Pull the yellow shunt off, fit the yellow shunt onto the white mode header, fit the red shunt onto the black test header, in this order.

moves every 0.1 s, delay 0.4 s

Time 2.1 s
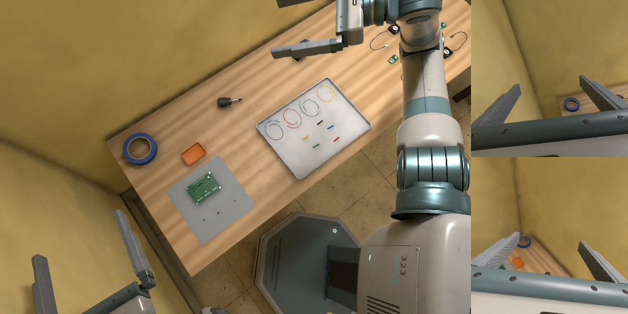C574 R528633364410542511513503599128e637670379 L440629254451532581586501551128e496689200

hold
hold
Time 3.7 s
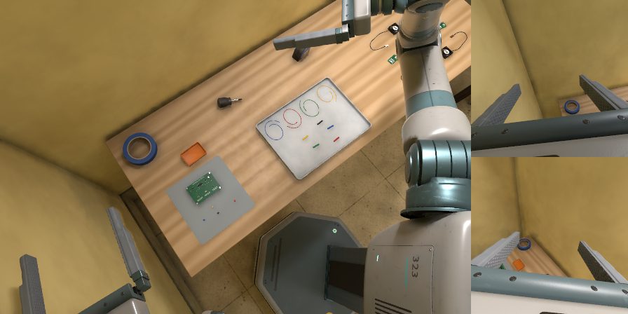C574 R528627364410542511513503599128e631668379 L440623254451532581586501551128e497683199

Re475511499
Re474510499
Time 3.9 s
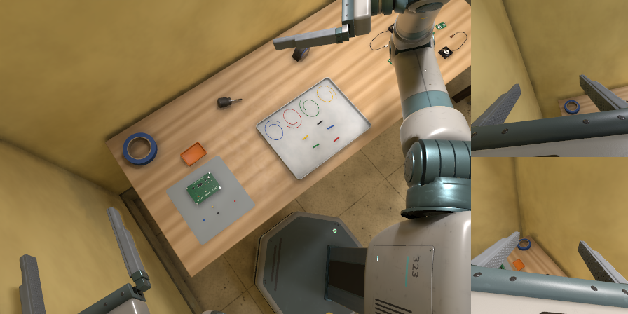C574 R528627364410542511513503599128e627670379 L440623254451532581586501551128e497682199

R497497506
R492494518500501499500
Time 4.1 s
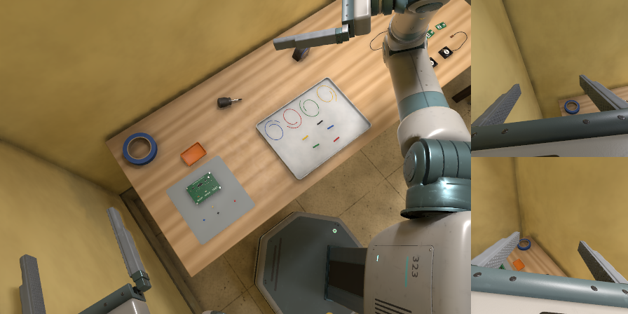C574 R528627364410542511513503599128e624672380 L440623254451532581586501551128e497683199

R485498525500501498500
R478505523500502496500
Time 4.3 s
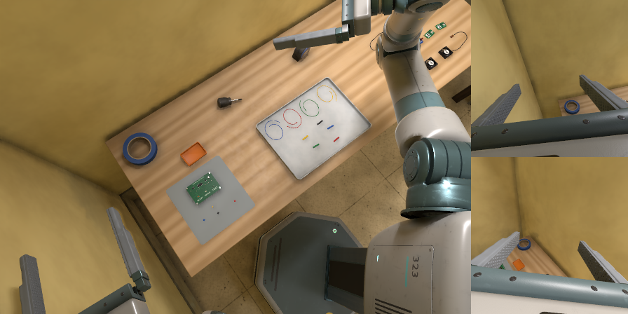C574 R528627364410542511513503599128e620674379 L440623254451532581586501551128e497682199

R469519512500503494500
R460533499500505493500e495495503
